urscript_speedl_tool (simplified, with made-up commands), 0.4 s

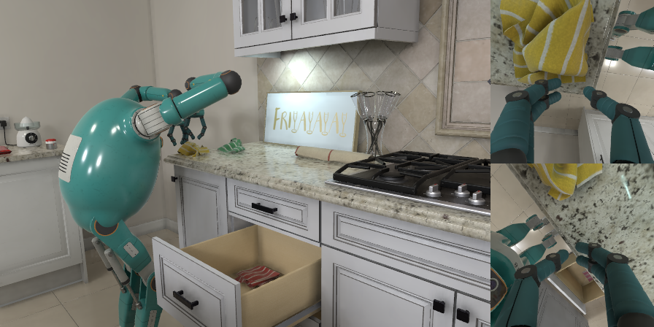R -238 214 1851, 0 100 1, 99 0 15, 10, tips 0 -14 145, 12 13 147, -12 13 146. L -353 265 2038, 0 100 0, -71 0 -71, 33, tips 0 26 145, 12 -24 146, -12 -24 146. Base. Camera 1242, -1 19 98, 100 3 0

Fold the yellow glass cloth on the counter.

right: speedl(in_tool([0.000, 0.000, 0.000, 0.00, 0.00, 0.00]), a=5)
right: rq_move(234)
right: set_thumb([0.000, 0.000, 0.000])
right: set_index([0.000, 0.000, 0.000])
right: set_middle([0.000, 0.000, 0.000])
left: speedl(in_tool([-0.010, -0.003, 0.069, 0.00, 0.00, 0.00]), a=5)
left: rq_move(188)
left: set_thumb([0.000, 0.000, 0.000])
left: set_index([0.000, 0.000, 0.000])
left: set_middle([0.000, 0.000, 0.000])
set_base([0.000, 0.000, 0.000])
